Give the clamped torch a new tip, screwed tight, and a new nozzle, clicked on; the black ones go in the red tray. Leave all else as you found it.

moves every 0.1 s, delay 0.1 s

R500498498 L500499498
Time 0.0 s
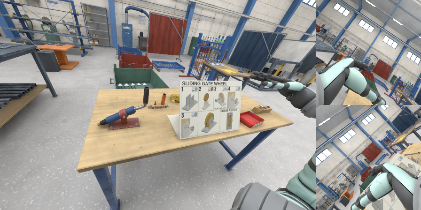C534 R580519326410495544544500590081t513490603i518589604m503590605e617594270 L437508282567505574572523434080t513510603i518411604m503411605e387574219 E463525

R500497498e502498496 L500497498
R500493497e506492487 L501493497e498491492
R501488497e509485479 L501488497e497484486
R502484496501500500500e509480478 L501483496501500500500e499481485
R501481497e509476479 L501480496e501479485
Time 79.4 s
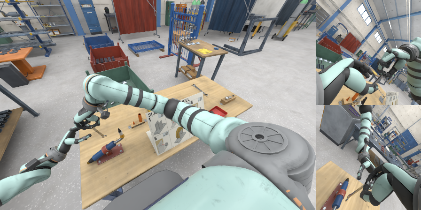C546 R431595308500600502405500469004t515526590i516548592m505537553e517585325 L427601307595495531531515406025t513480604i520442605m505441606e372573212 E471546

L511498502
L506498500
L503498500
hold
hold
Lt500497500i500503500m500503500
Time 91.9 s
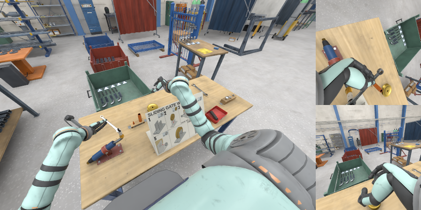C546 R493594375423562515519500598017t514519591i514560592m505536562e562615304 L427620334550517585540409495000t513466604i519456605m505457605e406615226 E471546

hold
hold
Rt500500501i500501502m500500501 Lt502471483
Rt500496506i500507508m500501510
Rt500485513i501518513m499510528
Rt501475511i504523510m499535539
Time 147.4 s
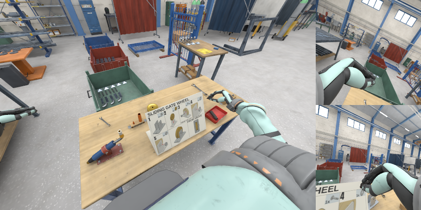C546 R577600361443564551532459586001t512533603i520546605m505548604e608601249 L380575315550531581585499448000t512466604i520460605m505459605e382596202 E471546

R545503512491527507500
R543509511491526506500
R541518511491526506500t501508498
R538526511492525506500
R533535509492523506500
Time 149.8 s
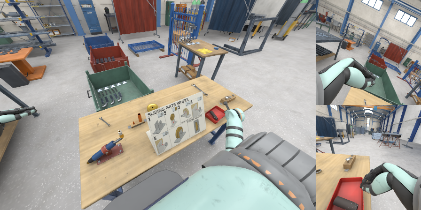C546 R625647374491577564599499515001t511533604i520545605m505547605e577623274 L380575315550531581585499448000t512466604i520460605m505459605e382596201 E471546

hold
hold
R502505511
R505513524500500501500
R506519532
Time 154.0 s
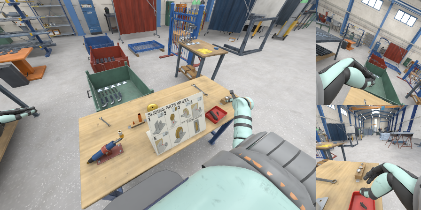C546 R626627385478570567595501530019t512523604i520556605m506555605e588616281 L380575315550531581585499448000t512466604i520460605m505459605e382597201 E471546

R498450486505492502500
R498451487505492502500
R498455488505492501500
R498464490504494501500
R499474493502496501500
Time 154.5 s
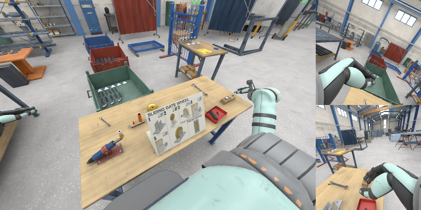C546 R624601378466563569590501544019t512523604i520556605m506555605e597611276 L380575315550531581585499448000t512466604i520460605m505459605e382597201 E471546

R500486496
R500495499501499500500
hold
hold
B500501501
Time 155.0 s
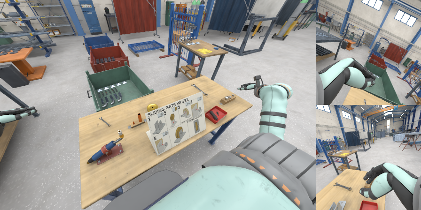C546 R624594376462562569588500548019t512523604i520556605m506555605e600608275 L380575315550531581585499448000t512466604i520460605m505459605e382597201 E471546

B498508511
B494519528
L495499496501500500500 B492528541
L492500492 B492531543
B493525534
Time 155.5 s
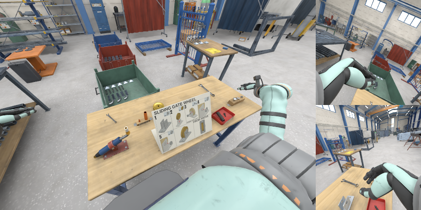C546 R622595376462562569588501548019t512523604i520556605m506555605e597608273 L379575314550532581585500448000t512466604i520460605m505459605e380596199 E471546

B496513518
B498509514
R513509508499500502500 B498516525
B497526539
B496530543
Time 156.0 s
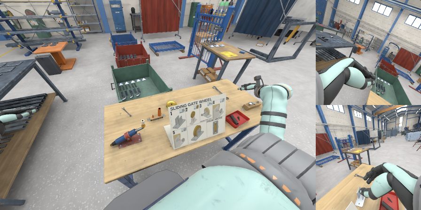C546 R624595377462562569588501547019t512523604i520556605m506555605e599608275 L381575315550531581585500447000t512466604i520460605m505459605e381597202 E471546

B496526536
R490490492 B498515520
B500510513
B500516522
B500525537
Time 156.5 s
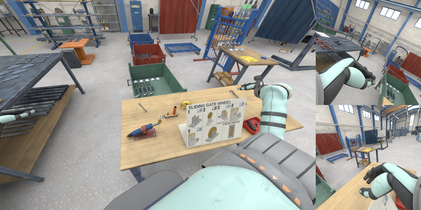C545 R625592377463562570588499547019t512523604i520556605m506555605e605608278 L381576315550530581585499447000t512466604i520460605m505459605e387597204 E471546

B500529543
B500527538
B501518523
B501510513
B502514520
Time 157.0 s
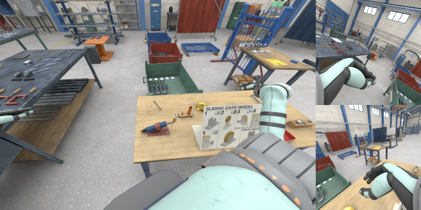C546 R623593376463562569588500547019t512523604i520556605m506555605e603608276 L380576314550530581585499448000t512466604i520460605m505459605e385597202 E471546

B503524535
B504530543
B504528540
B503519526
B502510513
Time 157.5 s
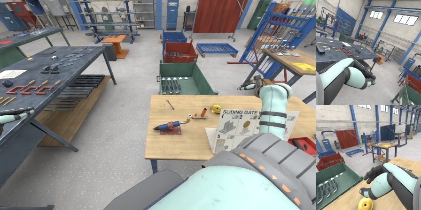C546 R622595376462561569588501548019t512523604i520556605m506555605e598608274 L379575314550531581585500448000t512466604i520460605m505459605e380596200 E471546

B504512518
B507521533
B508528542
B508528540
B506520529
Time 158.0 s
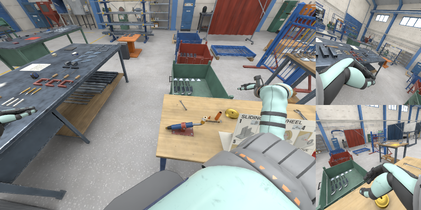C546 R622596376461561569588502548019t512523604i520556605m506555605e595608275 L379574314550532581585501448000t512466604i520460605m505459605e378597200 E471546

B503509512
hold
hold
hold
hold
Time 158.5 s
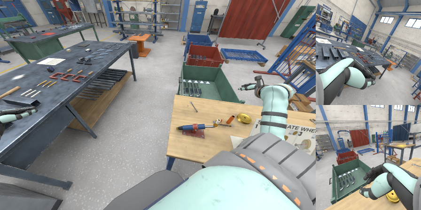C546 R625594376462562569588500547019t512523604i520556605m506555605e602608276 L382576315550531581585500447000t512466604i520460605m505459605e385597202 E471546

hold
hold
hold
hold
hold
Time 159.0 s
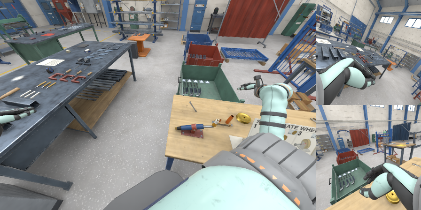C546 R623594376462562569588500547019t512523604i520556605m506555605e601608276 L380576315550531581585499448000t512466604i520460605m505459605e384597201 E471546

R504502500 L504498500
R502506500e505503495 L502504500e497502497
R499512499e510507493 L499513499e495508496
R498515498e510512493 L497519498e495514497
R498512499e510510494 L497515498e495512498
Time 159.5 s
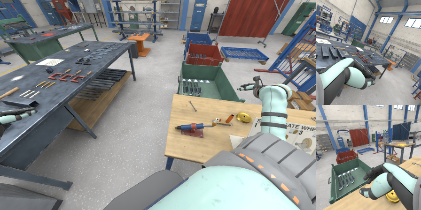C546 R623595376462562569588501547019t512523604i520556605m506555605e601607273 L380576314550531581585500448000t512466604i520460605m505459605e381596200 E471546

R499505499e509503495 L499506499e496505499
R500500499e505498496 Le498499499
hold
hold
hold
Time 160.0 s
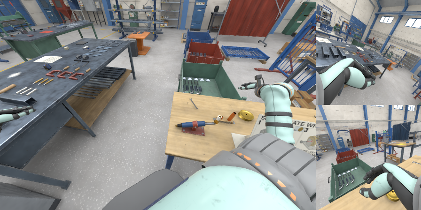C546 R624594376462562569588501547019t512523604i520556605m506555605e606604271 L380575314550531581585500448000t512466604i520460605m505459605e380593199 E471546

R499500499t501499500i500501500m500501500
R499506499497498497500
R499514498494495494500
R499523497491493491500
R499531497489492489500
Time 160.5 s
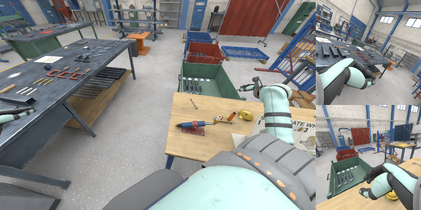C546 R624598375463566565586499551021t513523604i520557605m506556605e606603270 L380575314550531581585500448000t512466604i520460605m505459605e381593199 E471546

R499539496486490487500
R498544496483488485500
R497546496482487483500
R497547496482487483500
R497546496483487484500
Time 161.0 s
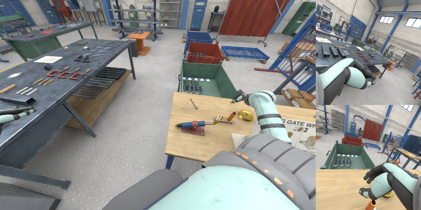C546 R623621373474590536573494568021t513522604i520557605m506556605e608601269 L380575314550531581585500448000t512466604i520460605m505459605e380593199 E471546

R497543497484488485500
R497536497486490487500
R498529497489492489500
R498520497493494492500
R498512498495496495500
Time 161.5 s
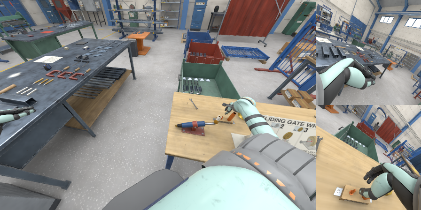C546 R622645370495600505556498583021t513522604i520557605m506556605e608601274 L380575314550531581585500448000t512466604i520460605m505459605e381593199 E471546

R499506499497498498500
hold
R500499499500500500500
hold
hold
R499511501
